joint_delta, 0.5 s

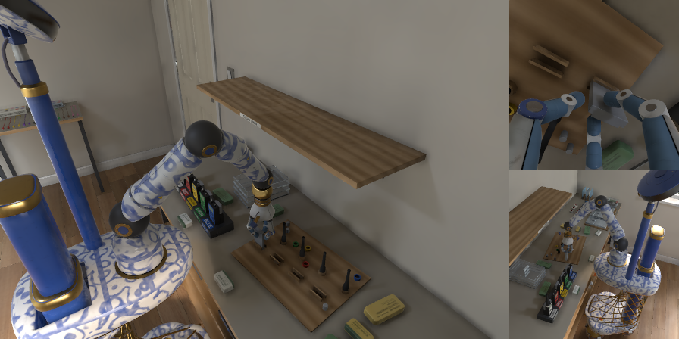R joints 31 40 33 111 -33 39 -76, 492 -37 87, 0 0 -100, -14 99 0, 27, tips 0 -21 146, 19 11 147, -19 10 147. Torso joints 529. Base. Camera 14 -806 915, 43 74 -51, 86 -52 -2

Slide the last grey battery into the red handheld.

R500500500500500500500483t500509500i494496500m507496500 B500500500
